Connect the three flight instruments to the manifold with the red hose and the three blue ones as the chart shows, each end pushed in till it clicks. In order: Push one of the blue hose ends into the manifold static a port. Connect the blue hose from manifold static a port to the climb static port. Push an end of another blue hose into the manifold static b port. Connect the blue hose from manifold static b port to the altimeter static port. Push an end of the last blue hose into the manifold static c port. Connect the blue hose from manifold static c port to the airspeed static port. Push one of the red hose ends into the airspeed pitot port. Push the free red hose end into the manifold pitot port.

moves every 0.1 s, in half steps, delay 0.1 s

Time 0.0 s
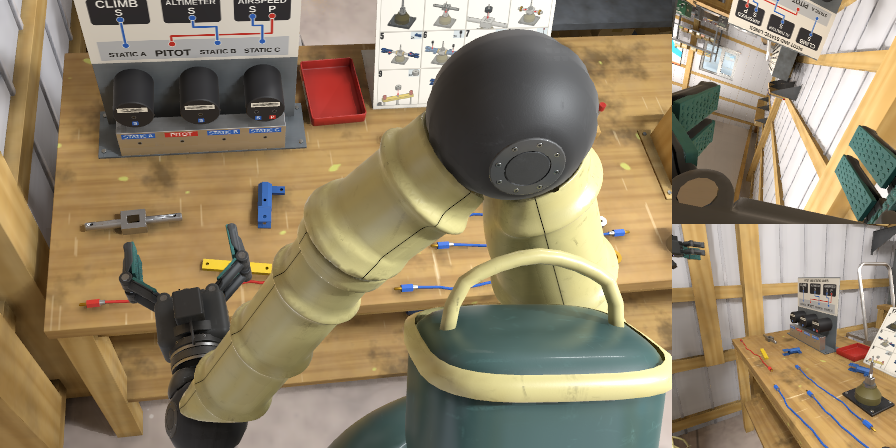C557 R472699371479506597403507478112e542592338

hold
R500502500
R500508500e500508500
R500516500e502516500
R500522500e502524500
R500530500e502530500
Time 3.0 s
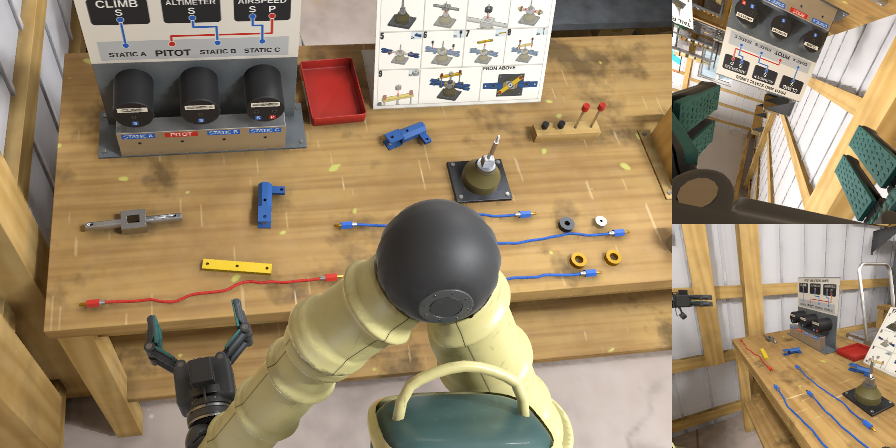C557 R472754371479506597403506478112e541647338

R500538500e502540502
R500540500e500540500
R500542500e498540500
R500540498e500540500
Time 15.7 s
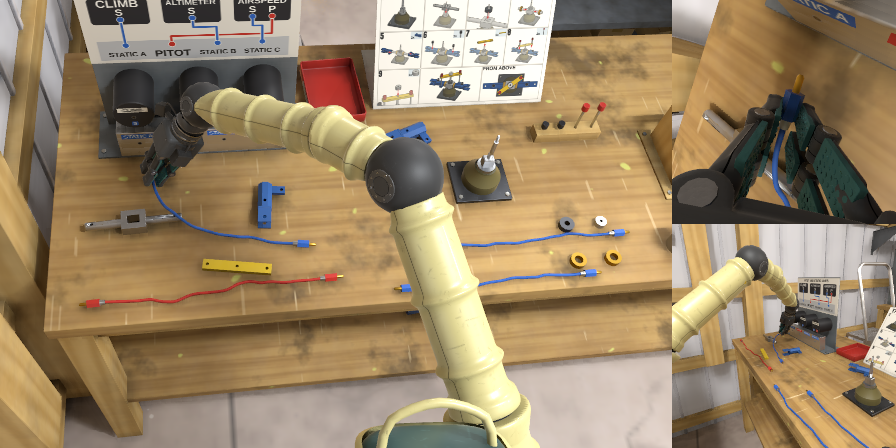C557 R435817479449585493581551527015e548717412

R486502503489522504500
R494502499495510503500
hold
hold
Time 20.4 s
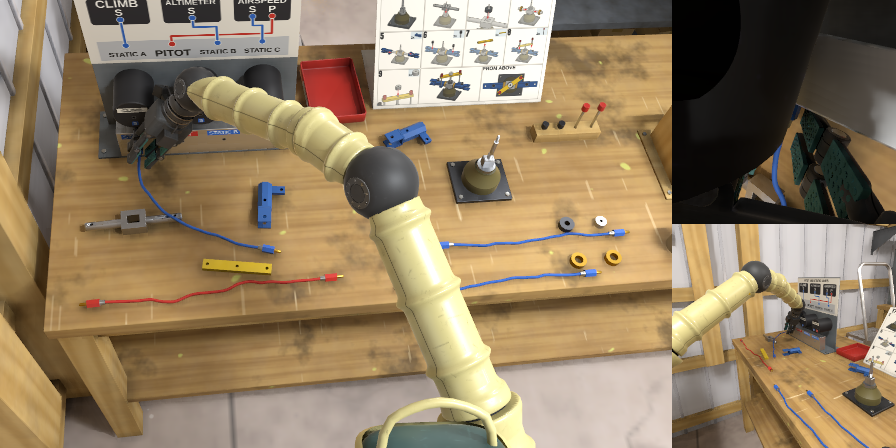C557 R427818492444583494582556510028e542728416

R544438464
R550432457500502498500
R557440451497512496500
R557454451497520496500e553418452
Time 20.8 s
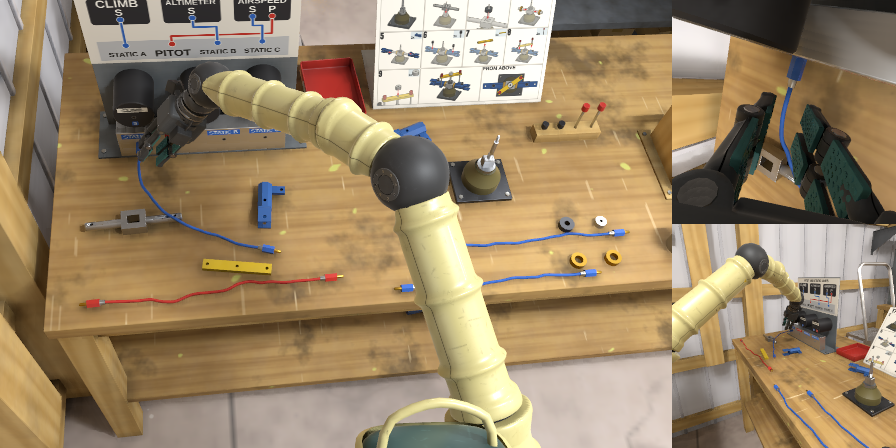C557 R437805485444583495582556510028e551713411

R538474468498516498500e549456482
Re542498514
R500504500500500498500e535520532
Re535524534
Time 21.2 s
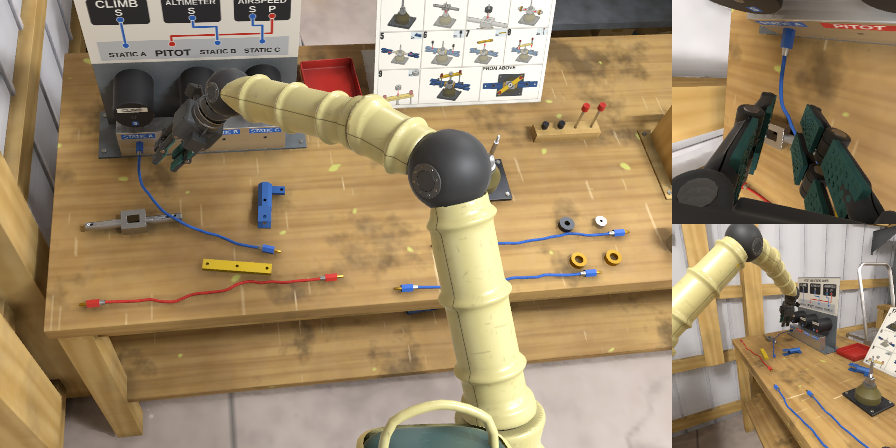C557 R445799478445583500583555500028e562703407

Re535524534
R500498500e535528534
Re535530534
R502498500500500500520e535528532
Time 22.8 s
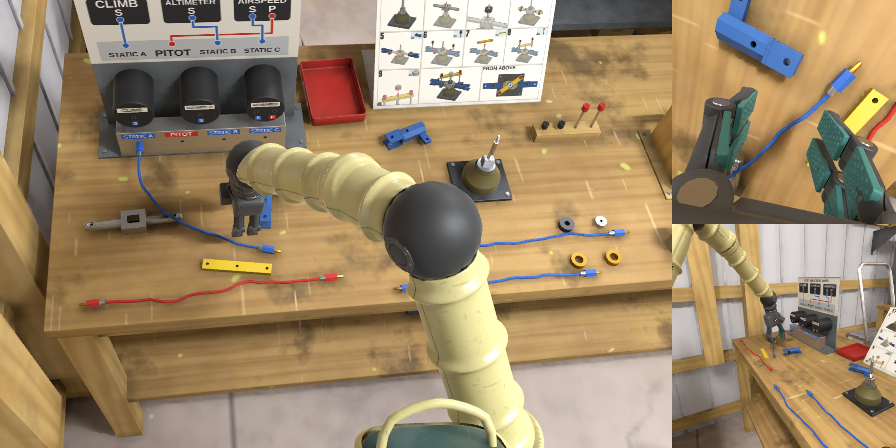C557 R485811451493599516512516402061e547680367

R526514476480534490500e485510505
R512506489489516494500e491508504
R504502497
hold
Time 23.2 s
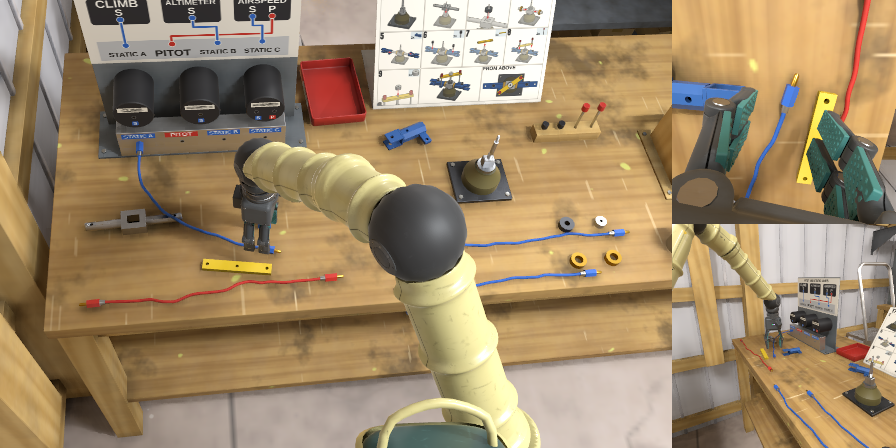C557 R492815446501600501484501401061e544681367

hold
R498508498500500500468
R496516499
R494530499500502500500
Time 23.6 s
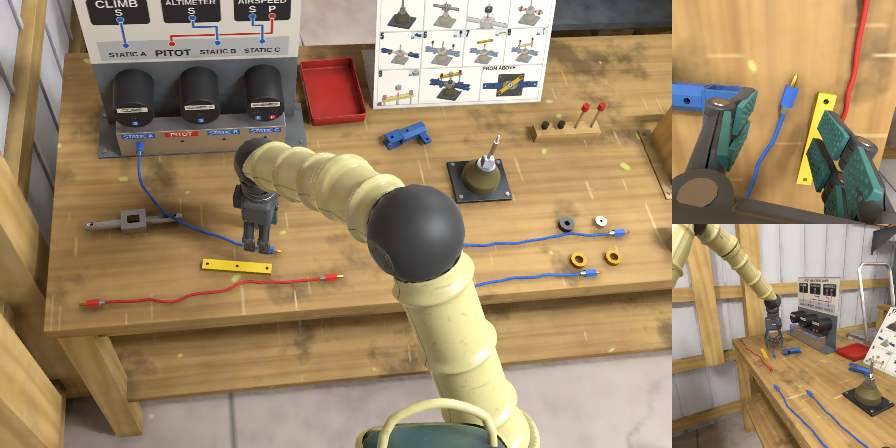C557 R493816446501600500484500401060e543682367

R494540499
R495542497500502500500
R498534498
R500528498
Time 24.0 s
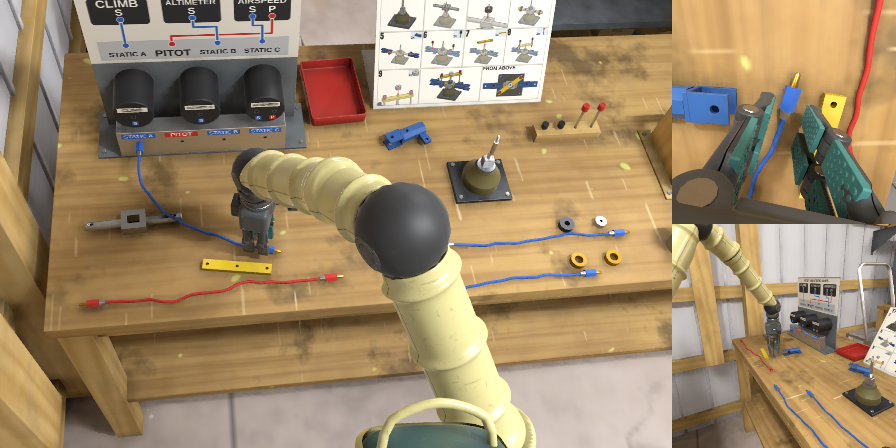C557 R491823445501600500483500402029e540685370

R500526498
R500520500
R500510500
R500508498
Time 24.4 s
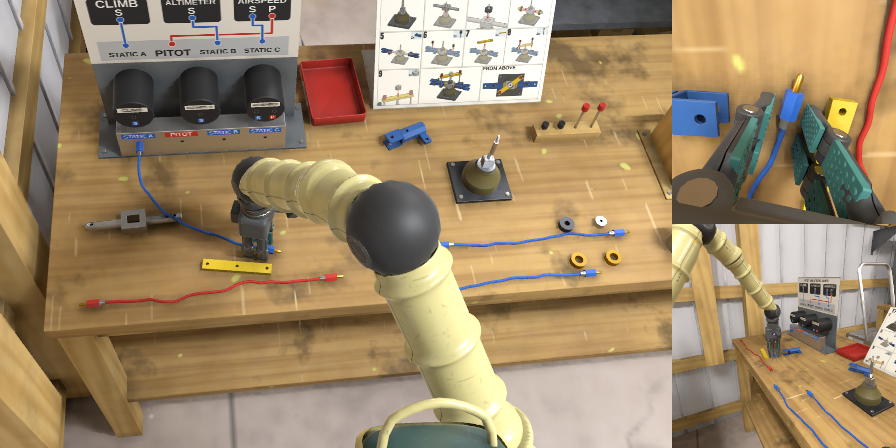C557 R491828445501600500482500402028e538687372

hold
R500508500498500498471
hold
hold
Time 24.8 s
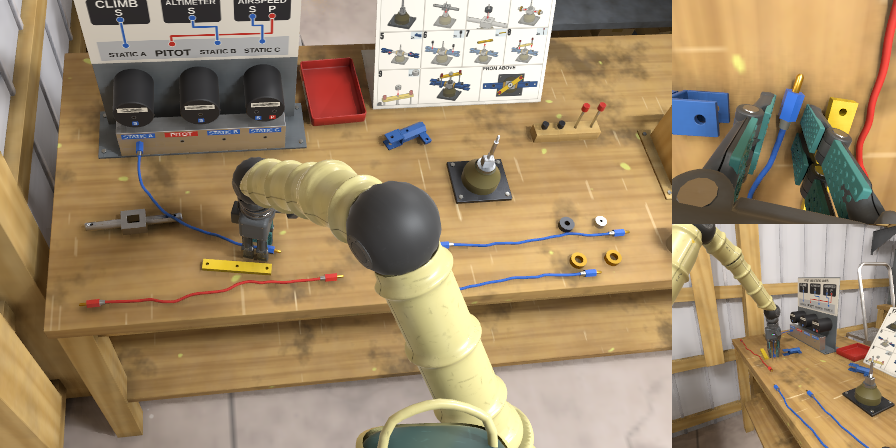C557 R491828445501600500482501402028e538687372

hold
hold
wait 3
R497496496
R496482499e507492496
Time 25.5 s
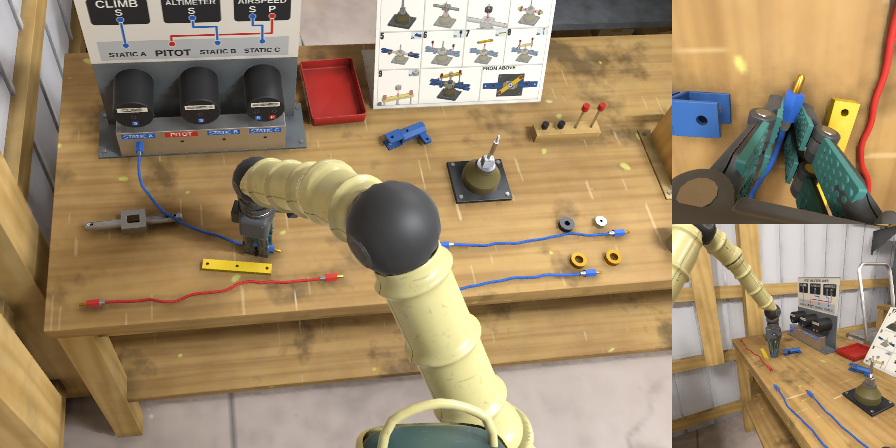C557 R491829446501600500482501402014e538687372

R489458504502496500500e514484487
R480436510507488503500
R465426517513472505500
R450426527522454506500
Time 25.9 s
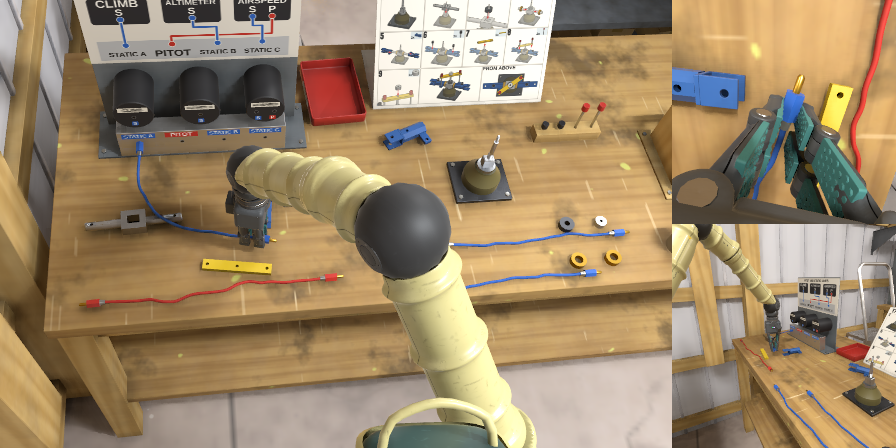C557 R488818447500600503489503401014e540684370

R436428536530438508500
R424428538535426509500
R419430541535420511500e549486519
R415434542533418514500e565494548
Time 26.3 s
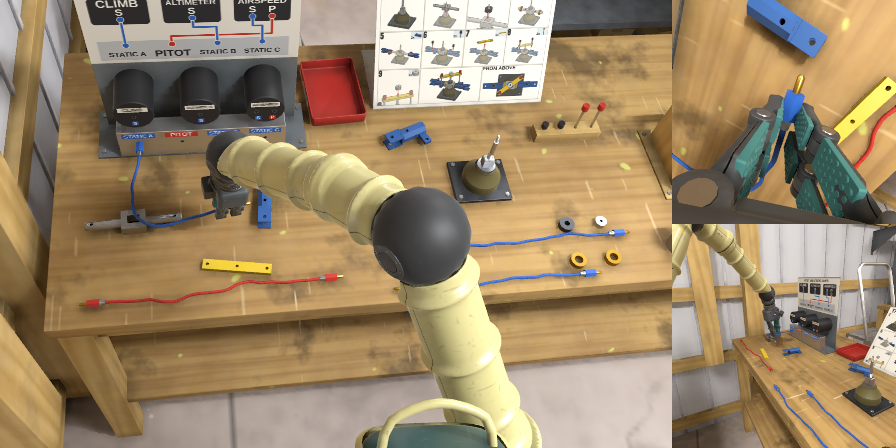C557 R475805453491598520529522407014e545680366

R415446542528416515500e578512582
R414460540519414514500
R414474540511414514500
R417486542505418513500
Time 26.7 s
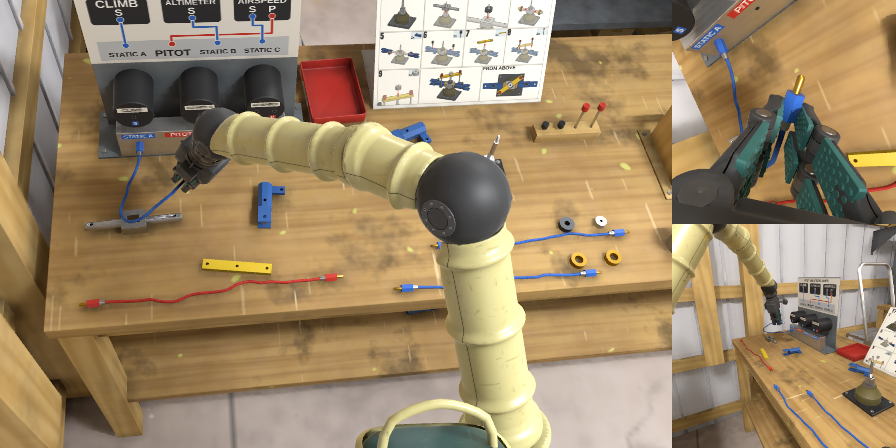C557 R455792463465590524577543453014e559683381

R423498544500424512500
R427506550498430511500
R436516556498446509500
R445526558499462506500e468612574
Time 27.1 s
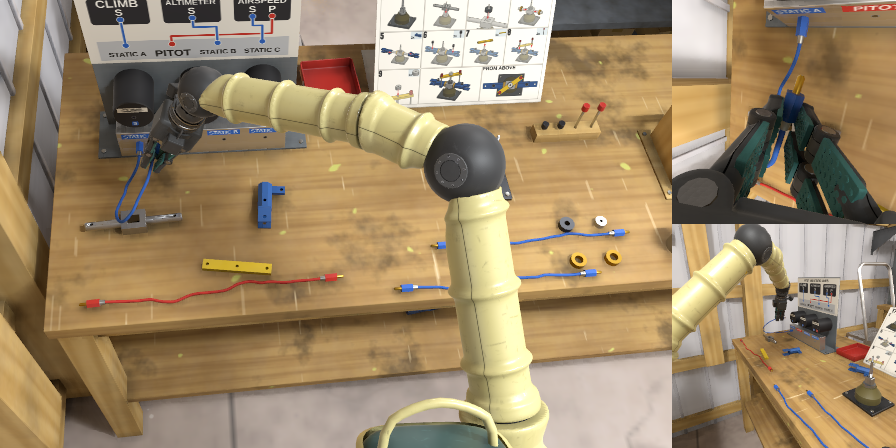C557 R438791472452588502588548499014e568705411

R458528554499478504500
R471530547
R484522532500498502500
R491510516
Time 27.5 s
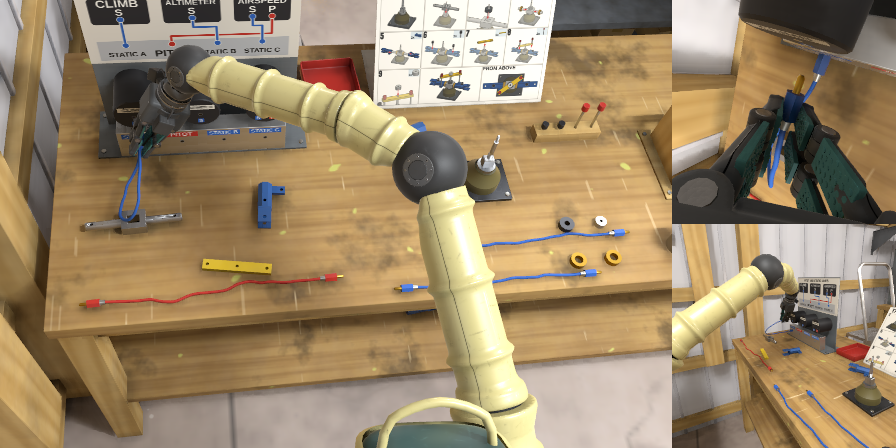C557 R431797484451587494586549511014e560724422

R495502507
hold
hold
hold
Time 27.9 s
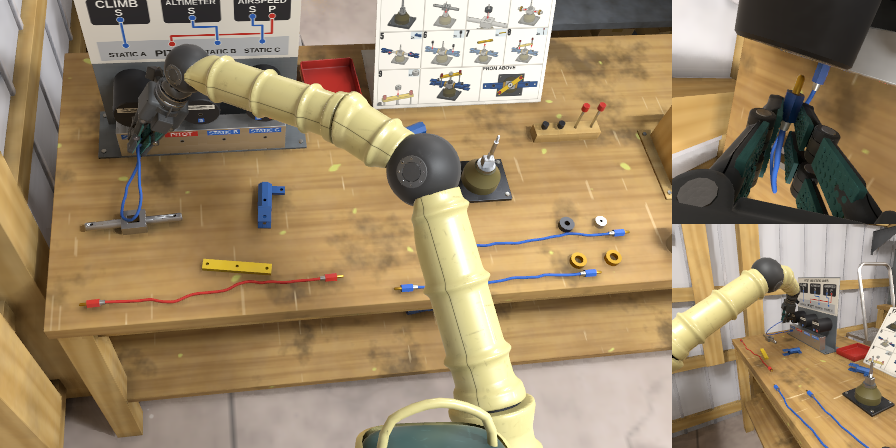C557 R430798485451587494586550511014e558727423

R497494505
R494490509
R492490510
R493494507
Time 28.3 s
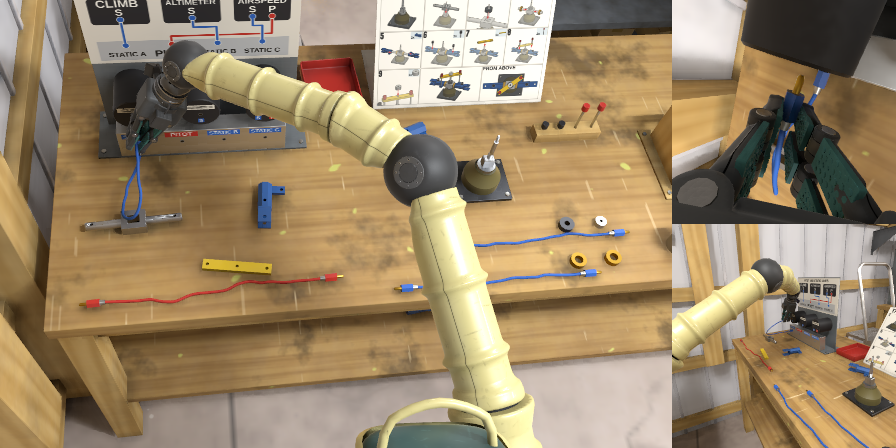C557 R429797486451587494586550511014e557728423

R494498509
R493502507
R491506508
R491506506
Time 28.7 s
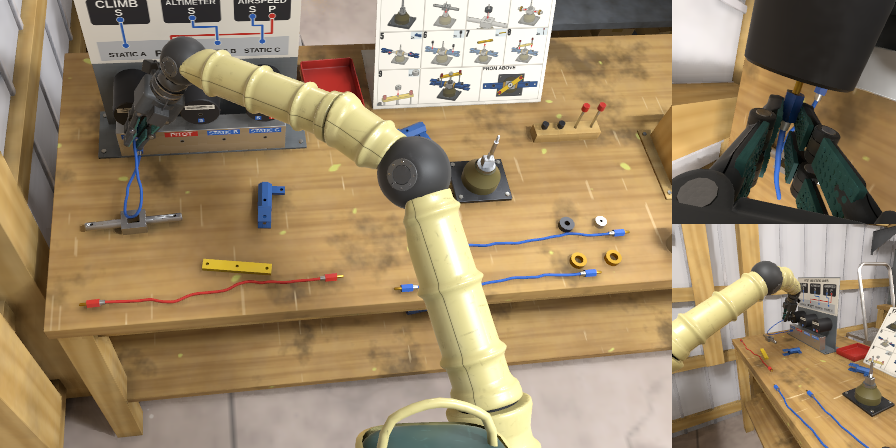C557 R428797488451587494586550511014e555729423

R495504507
R498502509
R498502509
hold
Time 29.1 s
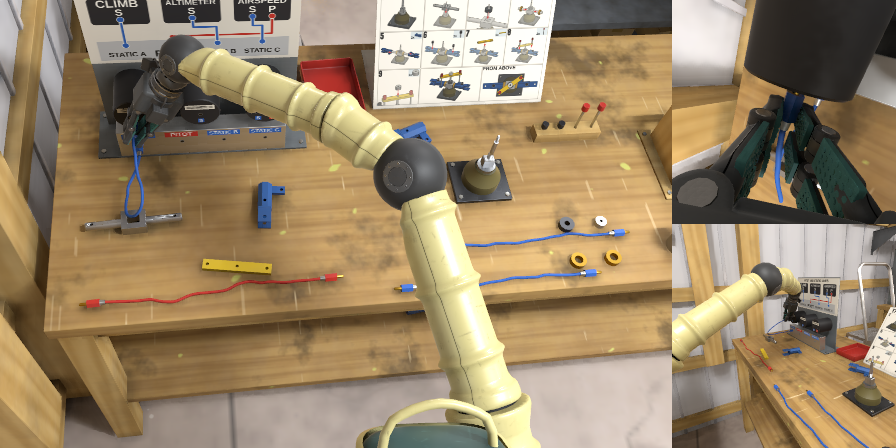C557 R427797490451587495586550511014e553731423

hold
R499500506
R499500513
R498500519
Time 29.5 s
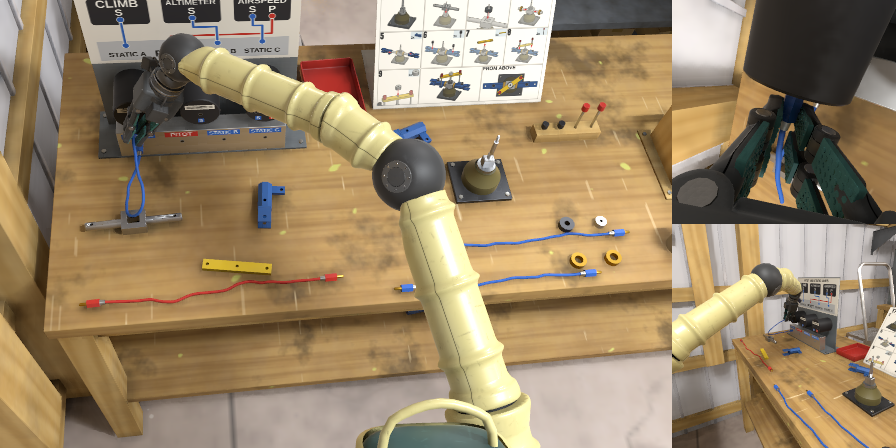C557 R427797490451587494586550511014e553731423

R498500521
R498500519
hold
hold
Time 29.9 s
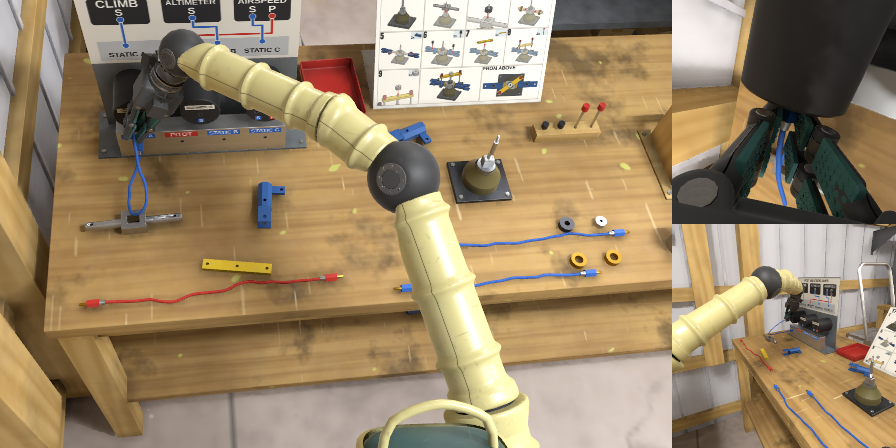C557 R427797492451587493586549511014e551733424

R499500504
R500500498
R501500496
R501498494
R501498494
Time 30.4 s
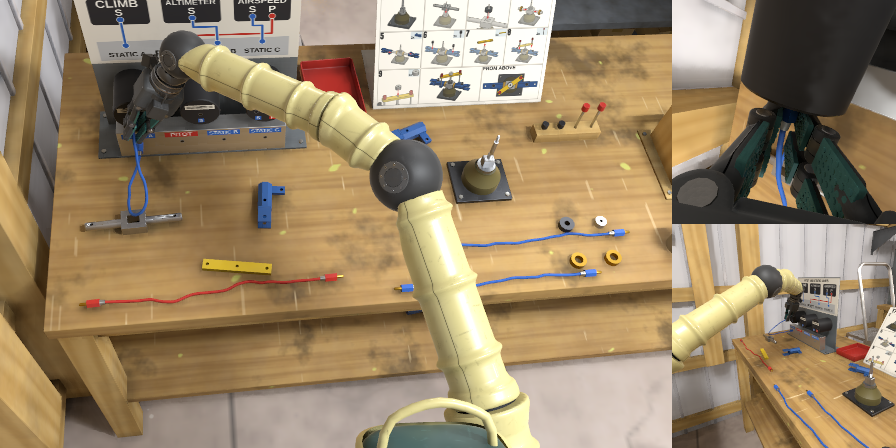C557 R427797492451587494586550511014e552732424

hold
hold
R501498496
R500500500500500500514
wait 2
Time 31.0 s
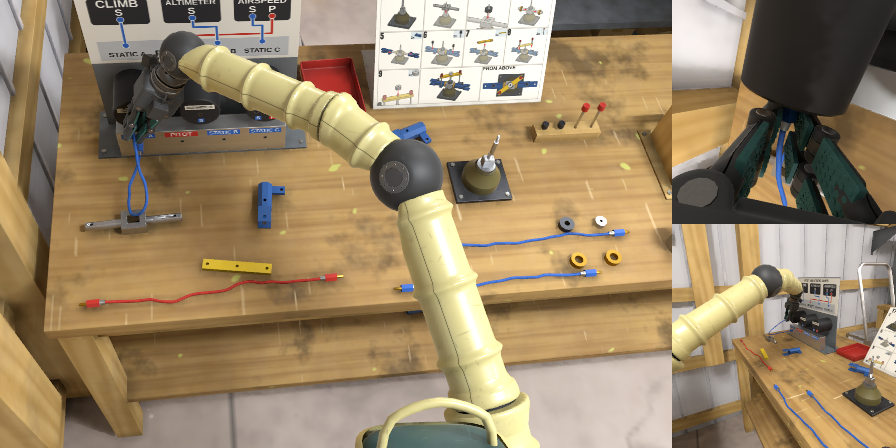C557 R427797492451587495586550511013e552732424

hold
hold
hold
R504492497
R509484494
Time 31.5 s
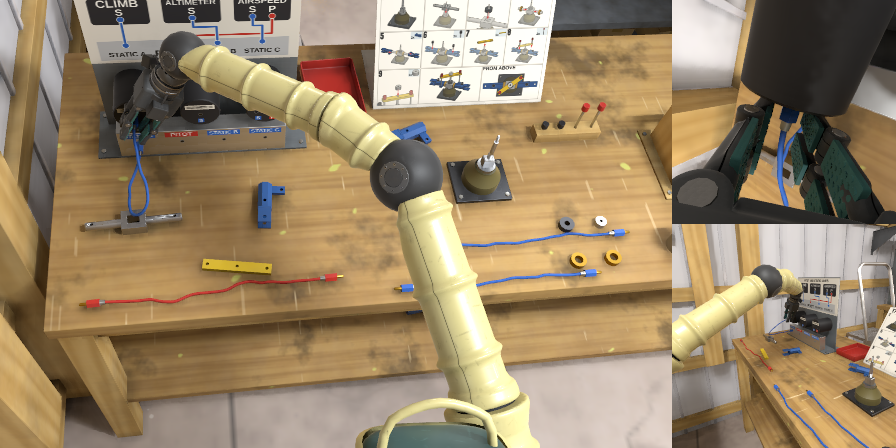C557 R427797492451587495586550511028e552732424

R521472481
R530468465
R546468454505494497500e561442487
R564476446511490494520e572436485
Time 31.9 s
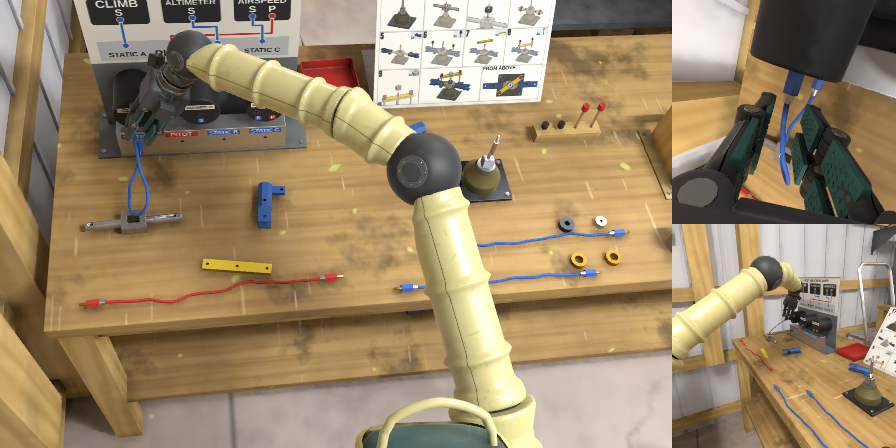C557 R432791487451587495586550512028e558726422

R582488452514484491500
R598500459520480486500
R610510471525476483500
R618514476527472482500
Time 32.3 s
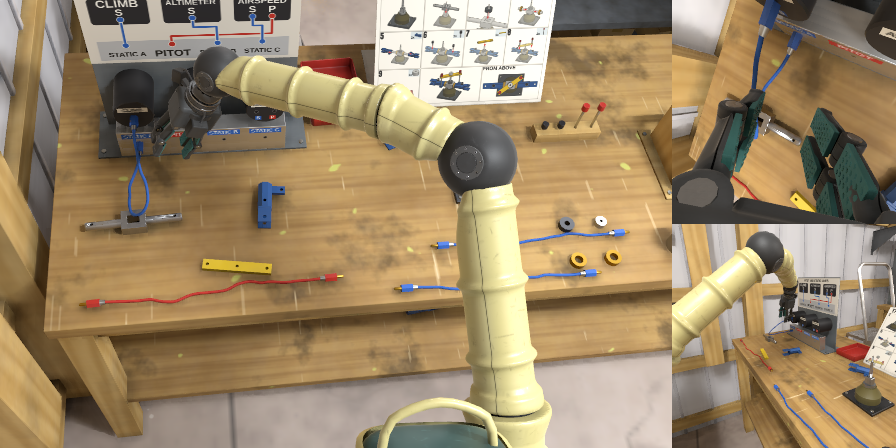C557 R451790477458591502587540529048e575711418

R622516479529472482500e581450469
R623520481529472480500e578452463
R622518479529472480500e575454458
R620516479529472480500e572454453
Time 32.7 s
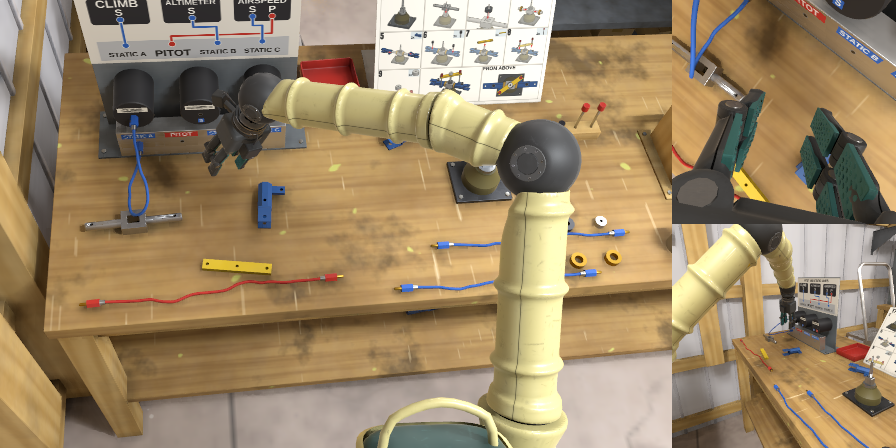C557 R477793473468594514582520553048e593700410

R623518481530472479500e569454449
R621518481530472479500e564456446
R621518481527472480500e564462446
R618518480525474481512e565470448
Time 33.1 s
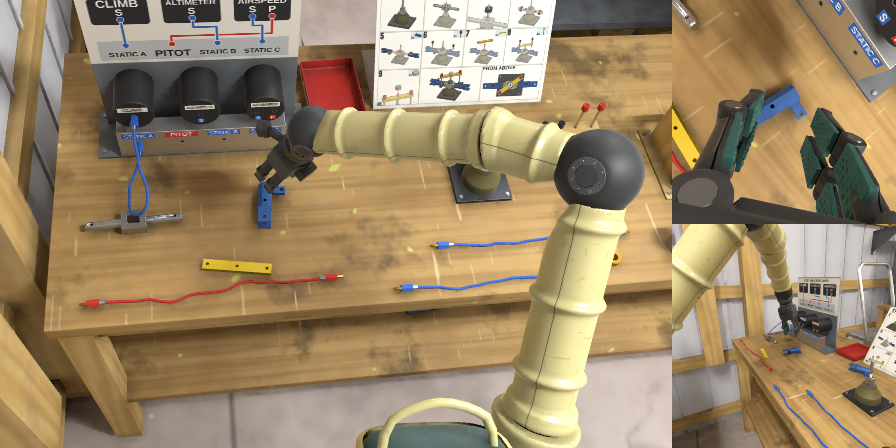C557 R500797469475593528572499569048e609690400

R614518481517474482500e574484460
R609518482509472484500e585500474
R605520484501472484500e598520488
R603522483495474485500e606538499
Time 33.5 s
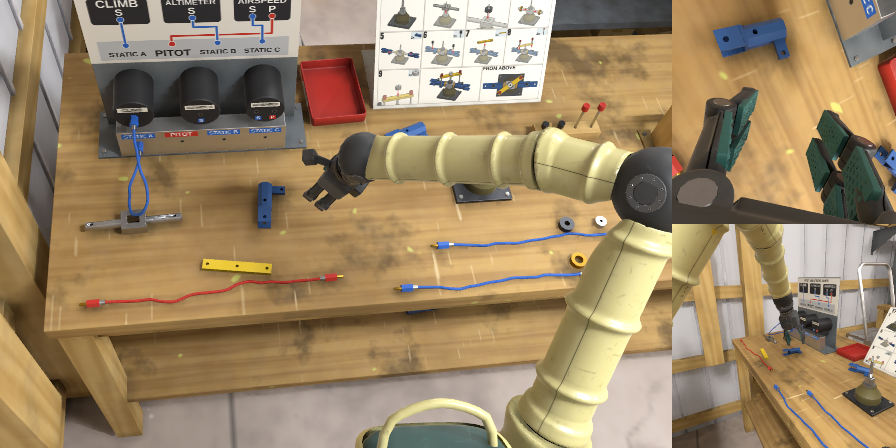C557 R528801464479591535553480582060e626687391

R599520484491474486500e607548503
R597520484487474484500e602552501
R597520484487472484500e595556497
R597520484487472484500e588554492
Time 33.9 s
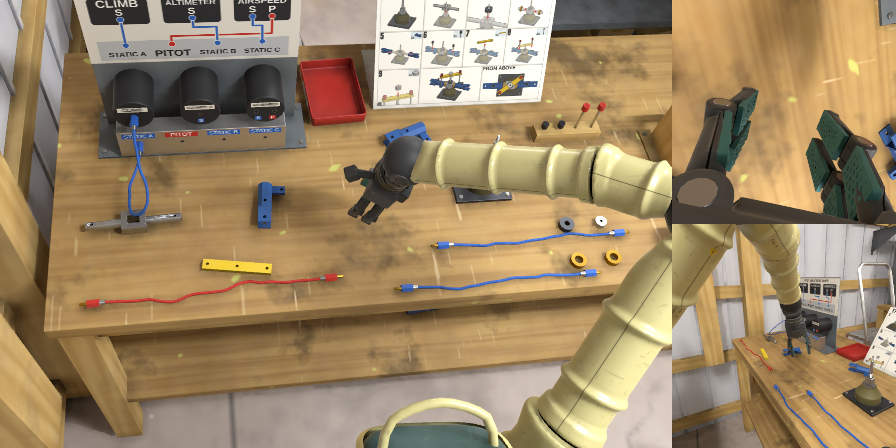C557 R547805461482595526536481591060e649696390

R596520482485474485500e582550489
R596520482485474485500e575548487
R599522484487474484500e570546484
R599520484487474484500e563544481
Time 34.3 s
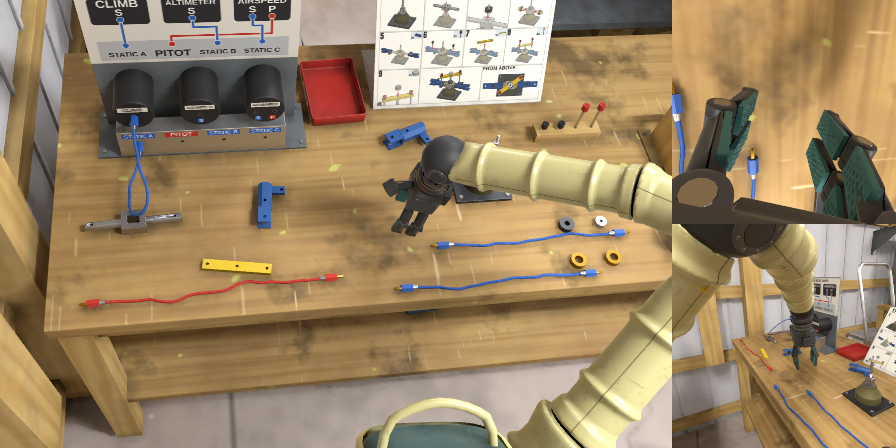C557 R570810457489599512513489599060e668708388

R595520485487474484500e555540480
R587518486487476486500e545536482
R565512491489482488500e532524487
R542508493494488491500e515512493
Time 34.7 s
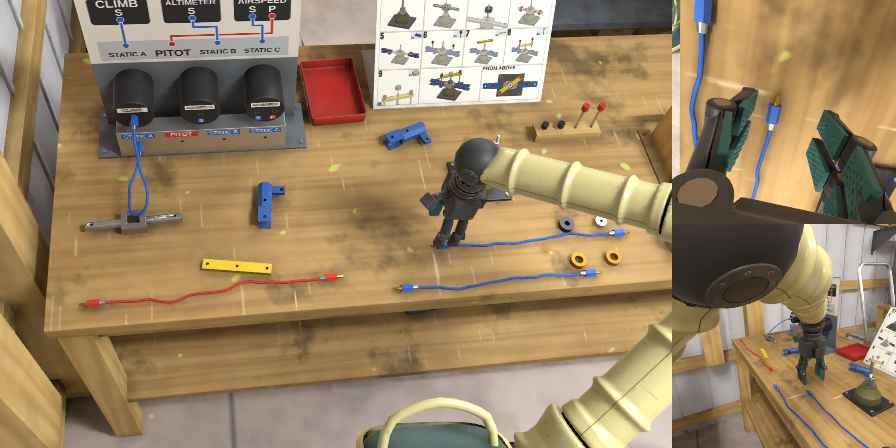C557 R590814453496600502494498600060e682718383

R520504498
hold
R502498500
hold
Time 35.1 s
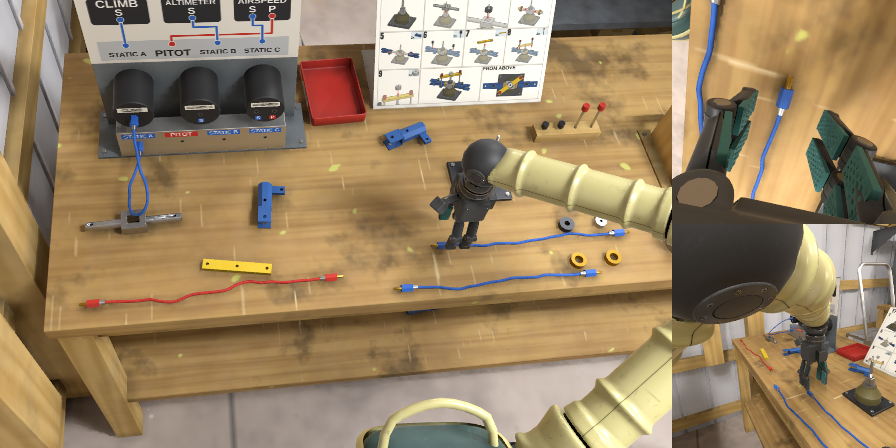C557 R594815453499600500490500599060e685720382

R500500500500500498469
R500506500
R502516500
R508528498500498500500
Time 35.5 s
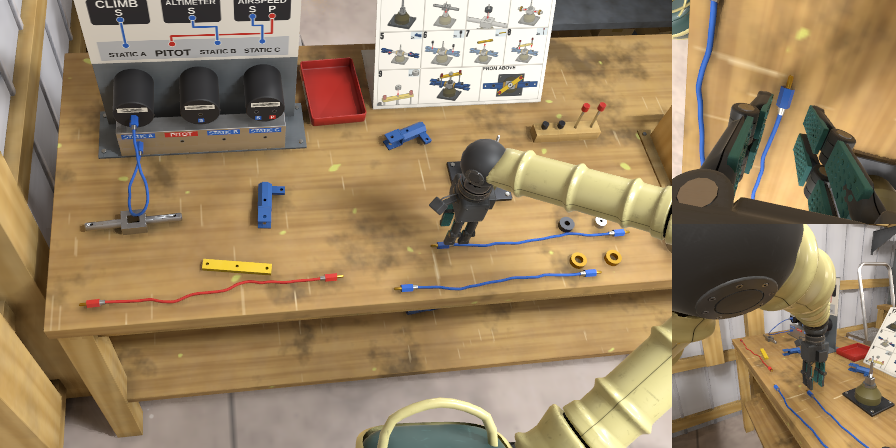C557 R594816453500600500490500599029e684719382

R510538498
R508540498e510522508
R504536499500498500500e508520511
R502530500
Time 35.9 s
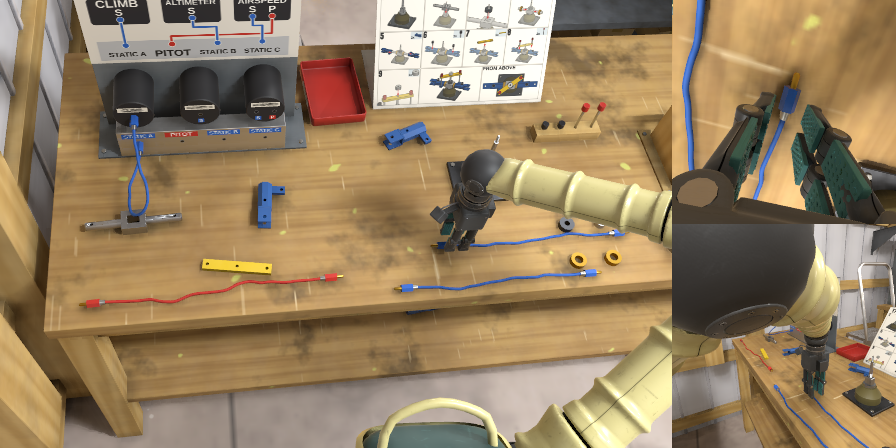C557 R596823452500600500489500599029e685722384

R500524500
R500516500
R500510500
hold
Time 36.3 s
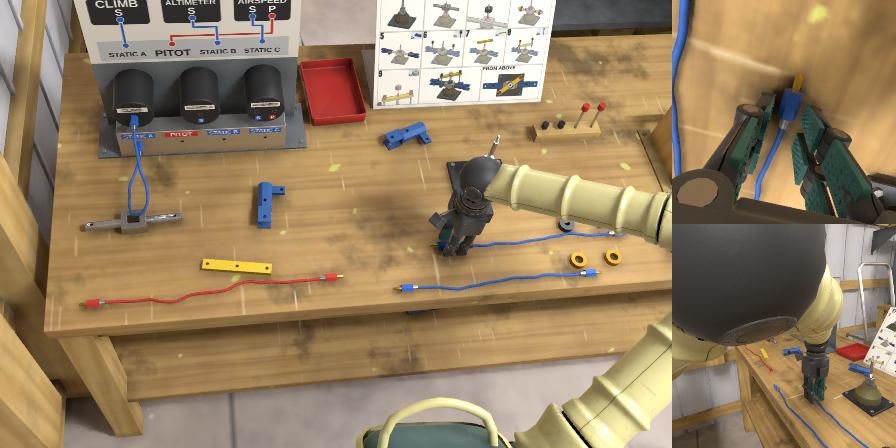C557 R596829452500600500488500599029e685724386

hold
hold
R498504498498500502490
R498504498498500502490
R498504498500500500490
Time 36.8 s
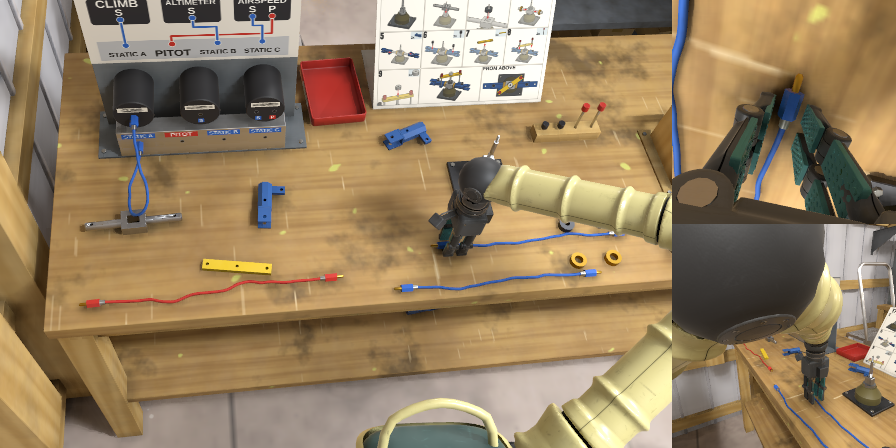C557 R596829452500600500488500599028e685724385

R500504498500500500481
hold
hold
hold
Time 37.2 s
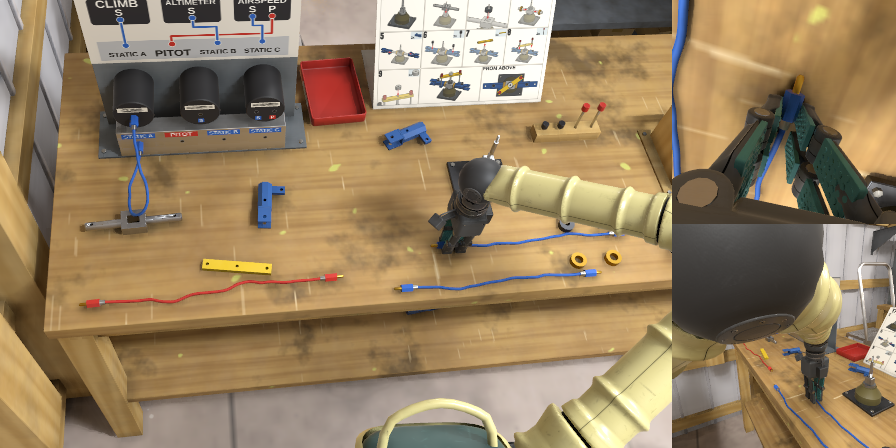C557 R596829452500600501488499599016e685724385

hold
R498494498
R495480497
R487458497500502500500e498488490
R476442495502502500500
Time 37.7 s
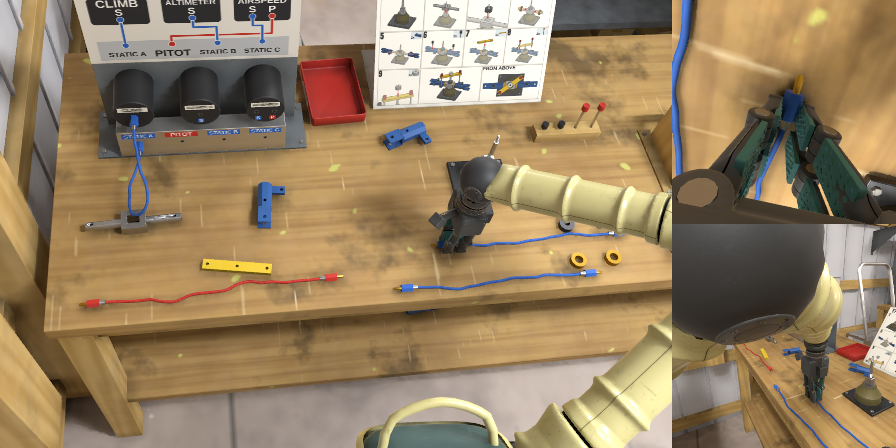C557 R596827452499600500488500599015e685723385

R458442492504504501500
R437450491509506504500
R414462491512510508500e455458509
R398470490516512509500e444454516
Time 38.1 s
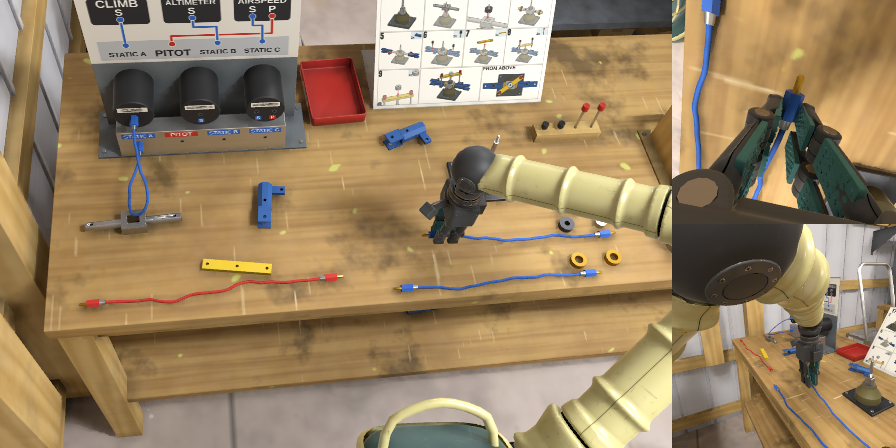C557 R587816451498600504491496600015e680716383

R392476490518512509500e430446518
R388476490518512510500e422442516
R388478492517512511500e413444516
R392480500512514510500e407448515
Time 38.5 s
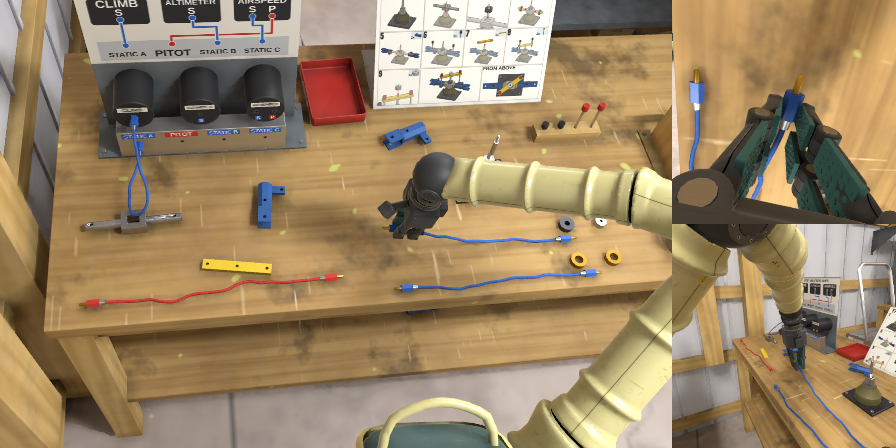C557 R564810449493598517501483599015e664704387

R396486511508516509500e404458522
R401490524504516507500
R406498540495518507500
R410502551489520508500e415508552
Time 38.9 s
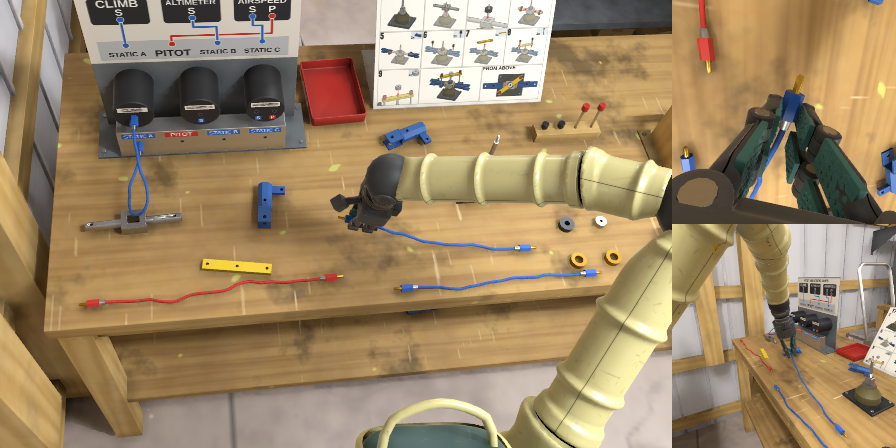C557 R544807450491597524511477597015e643694392

R414506561487520507500e420522559
R417508564487522507500e420528559
R416508566487522505500e420532559
R415508564485522505500
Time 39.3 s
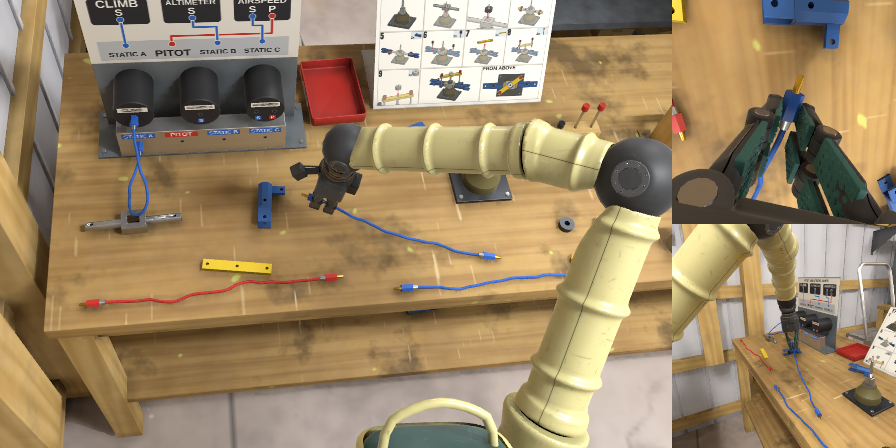C557 R522808463490598516528487595015e624697404

R416508566485522505500
R418508566485522507500
R419508562487522507500e425548544
R424508557487526505500e426548540
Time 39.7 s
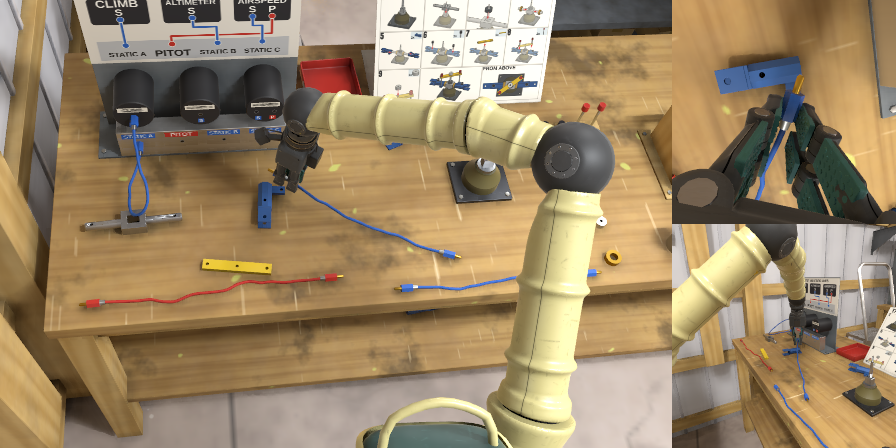C557 R504809477488599506544500590015e606706415

R430510547487532505500
R439510539487540507500
R450512527489548506500
R459514517489554506500
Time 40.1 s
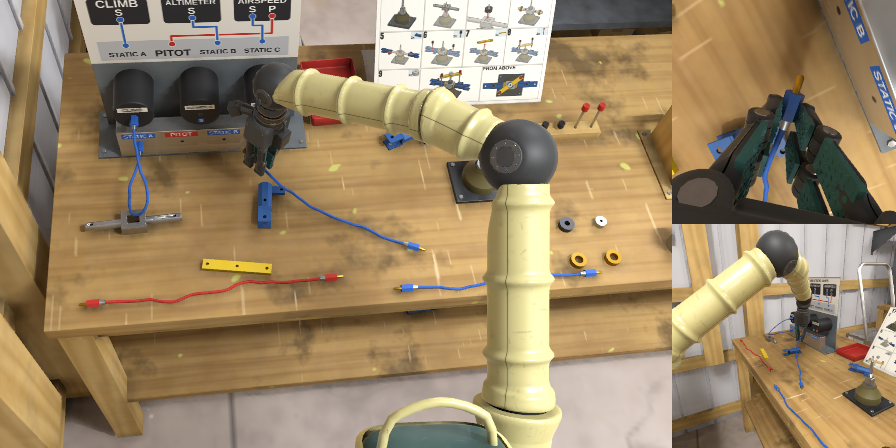C557 R490811486486599499560509580015e590715422

R463514510489556504500
R467514507489558504500e465504497
R468514504491558504500e469502496
R473514506491554504500
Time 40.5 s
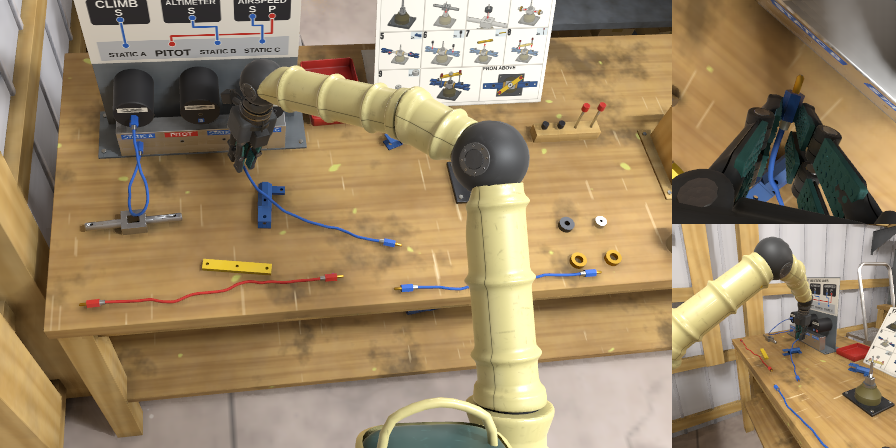C557 R480815490480598497588519543015e580716422

R478508502493540504500
R486506501495524503500
hold
R498502500500504500500
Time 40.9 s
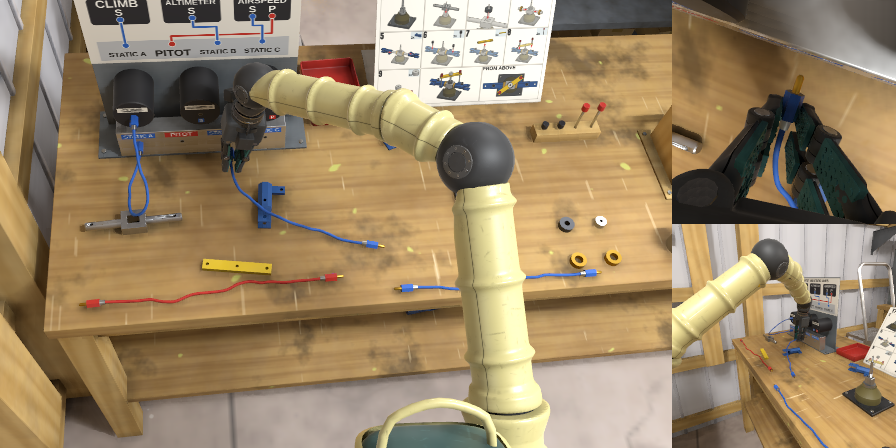C557 R475817491477597498596523514015e575716421

hold
hold
hold
R495498503
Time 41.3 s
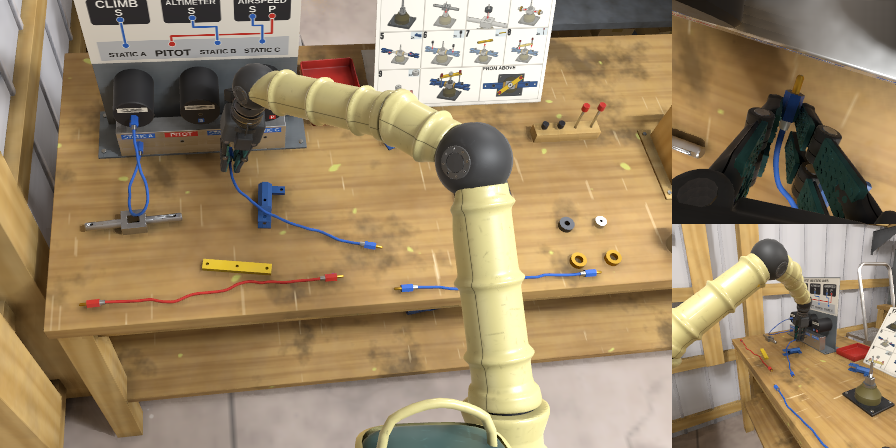C557 R475817491477597498597523512015e575716421

R489498508
R488498511
R492498510
R494500509
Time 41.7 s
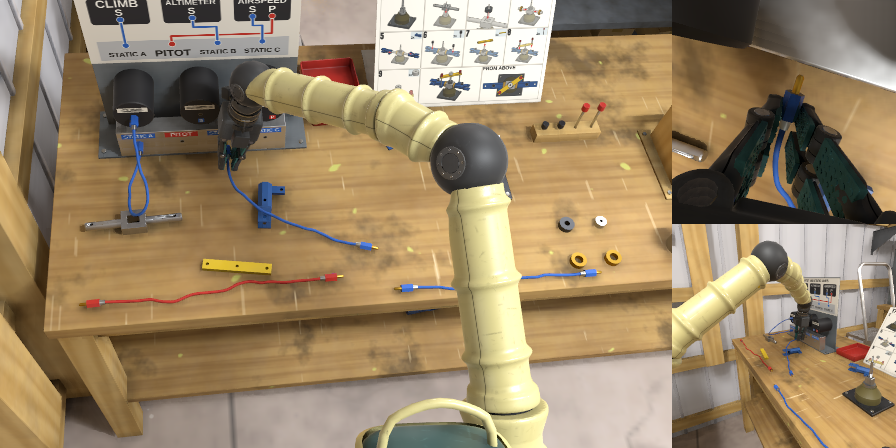C557 R473817492477597498597523512015e573717421

R494504509
R493508507
R495510505
R497504507
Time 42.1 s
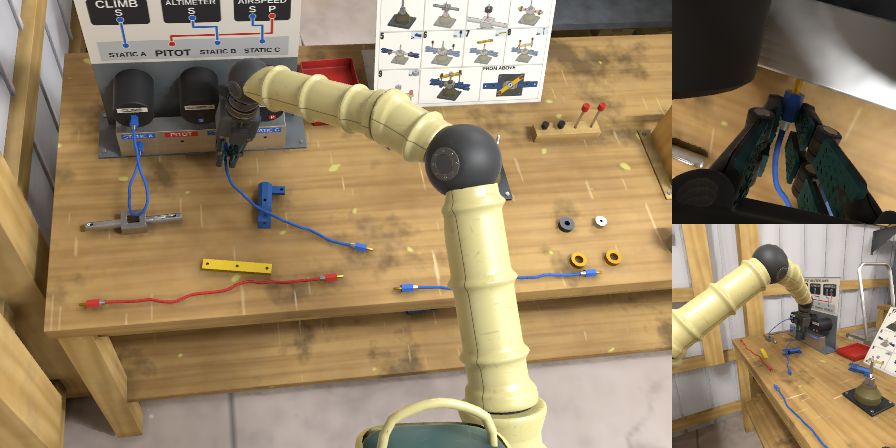C557 R472818494477597498597523512015e571719422

R500498508
R500498508
hold
hold
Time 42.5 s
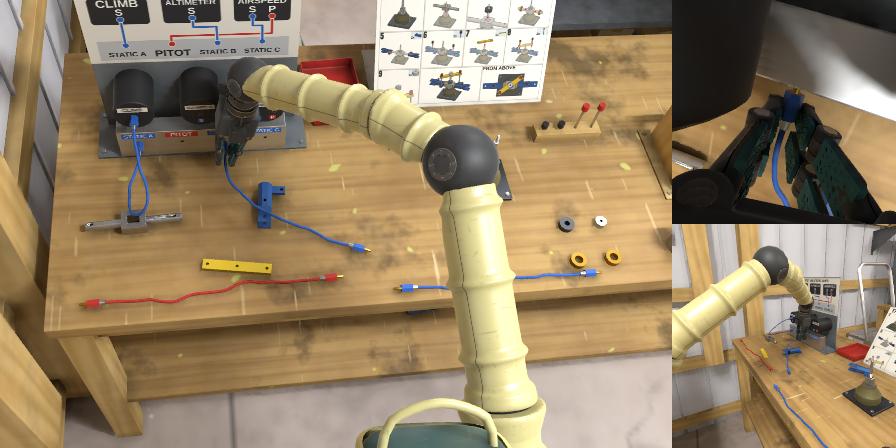C557 R471818495477597498596523512015e571720423

R499500506
R499498513
R497498517
R498498519
